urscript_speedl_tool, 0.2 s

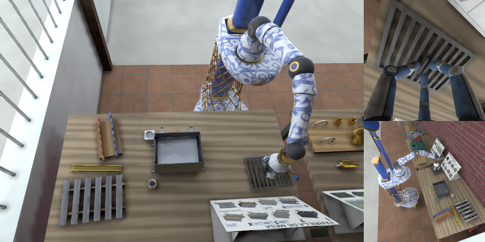R 490 1074 336, 0 100 0, -99 0 -12, 24, tips 0 -20 146, 17 10 147, -18 10 147. Base. Camera 1114, 5 87 48, 100 -6 0

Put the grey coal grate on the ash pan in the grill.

speedl(in_tool([-0.003, 0.001, 0.058, 0.00, 0.03, 0.01]), a=5)
rq_move(211)
set_thumb([0.000, 0.000, 0.000])
set_index([0.000, 0.000, 0.000])
set_middle([0.000, 0.000, 0.000])
set_base([0.000, 0.000, 0.00])
